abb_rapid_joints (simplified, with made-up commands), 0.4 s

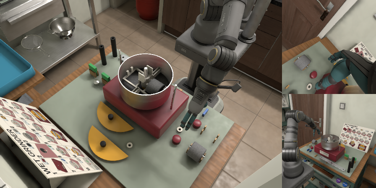R joints -42 26 -16 91 -19 32 42, 548 222 176, 0 -1 -100, 100 0 0, 75, tips 13 -4 104, 18 83 106, 4 83 106. Torso joints 533. Base. Camera 949 332 828, -45 -38 -81, -65 76 0
MoveAbsJ [-41.6,26.4,-16.5,91.3,-18.8,31.6,41.8], v10, fine, tool0;
g_MoveTo 74.7;
Set_thumb [12.6,-4.5,104.5];
Set_index [18.0,82.6,105.7];
Set_middle [3.7,83.0,105.5];
Set_torso [532.8];
Set_base [0.0,0.0,0.0];

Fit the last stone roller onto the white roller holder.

MoveAbsJ [-49.8,44.6,-22.4,80.7,-20.0,24.6,54.1], v300, fine, tool0;
g_MoveTo 74.5;
Set_thumb [12.7,-4.5,104.5];
Set_index [17.5,82.1,105.6];
Set_middle [3.7,83.2,105.5];
Set_torso [533.9];
